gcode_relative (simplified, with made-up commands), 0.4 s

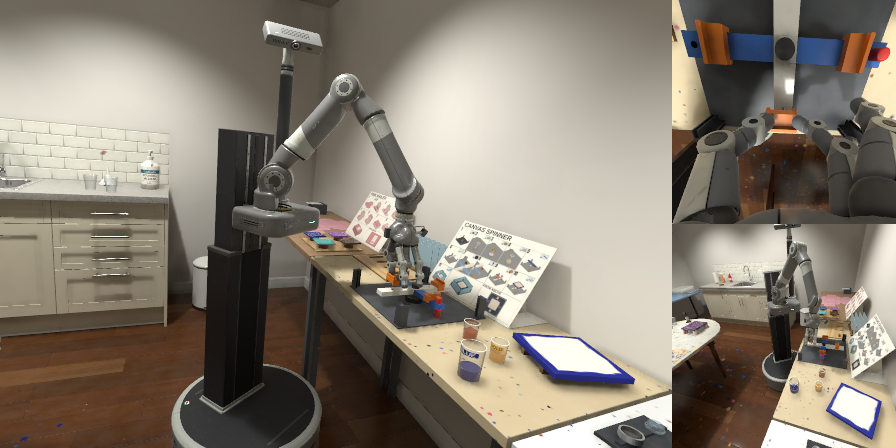R 505 132 120, -1 0 -100, 82 -57 -1, 23, tips 0 -25 176, 30 95 176, 0 21 178, -30 101 174. Base. Camera 961 -1026 516, -51 83 -20, 84 54 10

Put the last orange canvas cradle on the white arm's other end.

G91 G1 X1.0 Y-0.7 Z-2.3 A0.0 B0.0 C0.0 S8.5
